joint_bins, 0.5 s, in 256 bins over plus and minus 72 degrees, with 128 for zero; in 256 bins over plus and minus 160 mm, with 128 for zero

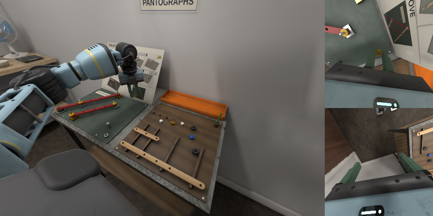R joints 154 48 -88 120 -59 101 -104, 384 -198 228, 0 0 -100, 0 100 0, 110. L joints 120 60 -79 76 -93 99 73, 568 475 73, -1 -1 -100, 84 -54 0, 19. Torso joints 329. Base. Head 34 39. Camera 210 49 414, 64 44 -63, 56 -83 0

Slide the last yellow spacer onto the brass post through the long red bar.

128 128 128 128 128 128 128 255 129 130 129 96 123 128 103 1 128 128 128 128 128 128
